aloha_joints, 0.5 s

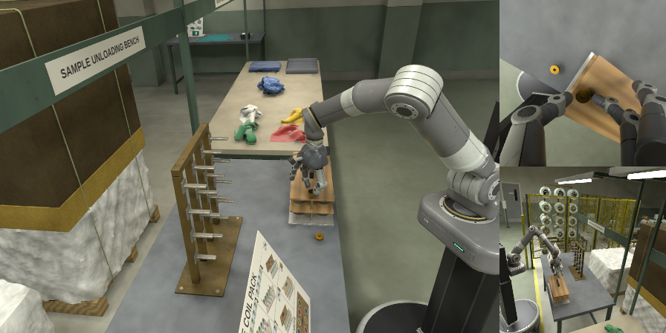R joints -6 41 -69 113 26 68 -19, 388 -362 176, 0 -2 -100, 11 -99 2, 34, tips 0 -30 175, 30 95 176, 0 28 178, -30 95 176. Torso joints 760. Base. Camera 895 624 902, -23 -84 -50, -95 29 -5
[-0.106, 0.711, -1.207, 1.975, 0.461, 1.192, -0.337, 0.22, 0.000, -0.030, 0.175, 0.030, 0.095, 0.176, 0.000, 0.028, 0.178, -0.030, 0.095, 0.176, 0.760, 0.000, 0.000, 0.000]

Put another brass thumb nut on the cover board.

[-0.161, 0.579, -0.996, 2.107, 0.431, 0.949, -0.805, 0.32, 0.000, -0.038, 0.176, 0.030, 0.124, 0.158, 0.000, 0.035, 0.178, -0.030, 0.124, 0.158, 0.760, 0.000, 0.000, 0.000]
